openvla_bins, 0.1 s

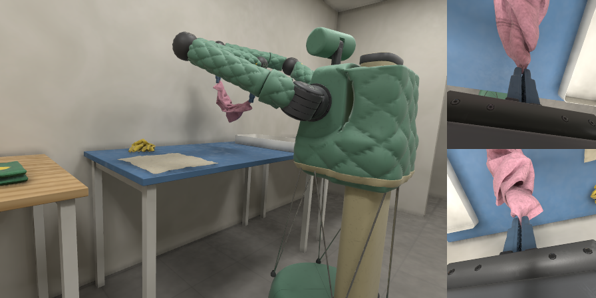R -34 -442 1641, -2 99 11, -72 6 -70, 3. L 166 -291 1509, -19 90 39, 72 -14 68, 3. Base. Camera 1040, 4 -99 -14

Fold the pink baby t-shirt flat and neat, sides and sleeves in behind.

131 122 122 128 128 127 0 126 137 137 137 128 133 1 128 128 128
